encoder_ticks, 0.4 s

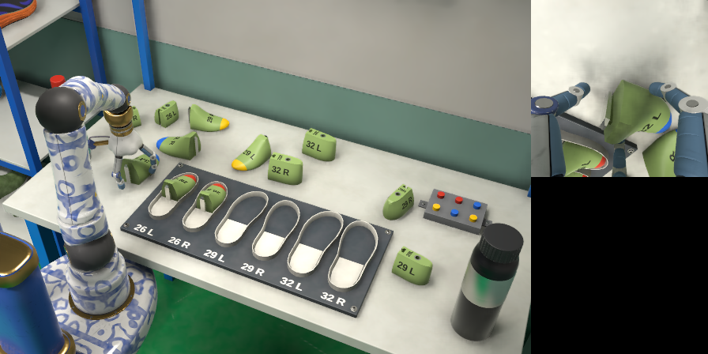R joints -55 5 -35 121 3 52 13, 393 127 33, 4 0 -100, 99 10 4, 94, tips 0 -55 147, 48 27 146, -48 28 147. Torso joints 506. Base. Camera -652 -771 1156, 69 32 -65, 42 -91 1
1421,2107,1647,3427,2079,2642,2194,94,0,-55,147,48,27,146,-48,28,147,506,0,0,2048

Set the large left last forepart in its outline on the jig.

1424,2115,1649,3437,2086,2623,2187,92,0,-53,147,45,26,146,-46,26,147,506,0,0,2048
